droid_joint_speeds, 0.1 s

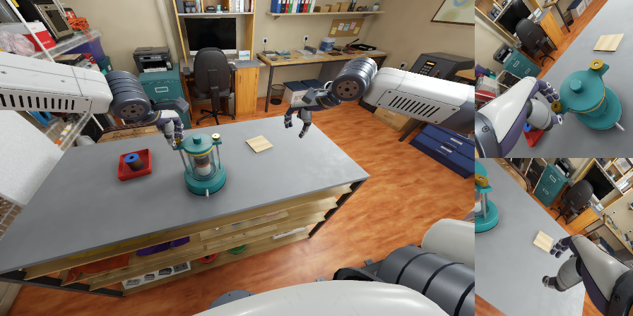R joints 130 75 -121 114 84 -61 31, 524 -340 243, 0 1 -100, 99 17 0, 51, tips 15 14 125, 24 79 125, 6 80 125, -10 40 66, -21 40 59. L joints 132 23 -133 103 91 -39 62, 586 68 232, -1 0 -100, -95 30 1, 33, tips 15 -23 125, 24 -71 125, 6 -71 125, -10 -40 66, -21 -40 59. Torso joints 674. Base. Camera 127 -22 568, 68 -18 -71, -26 -97 0

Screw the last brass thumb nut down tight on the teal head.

[0.02, 0.04, 0.01, 0.01, 0.01, -0.02, -0.03, 0.48, 0.000, 0.000, 0.000, 0.000, 0.000, 0.000, 0.000, 0.000, 0.000, 0.000, 0.000, 0.000, 0.000, 0.000, 0.000, -0.34, -0.31, 0.56, -0.19, -0.24, -1.61, 1.85, 0.66, 0.000, 0.000, 0.000, 0.000, 0.000, 0.000, 0.000, 0.000, 0.000, 0.000, 0.000, 0.000, 0.000, 0.000, 0.000, -0.004, 0.000, 0.000, 0.00]
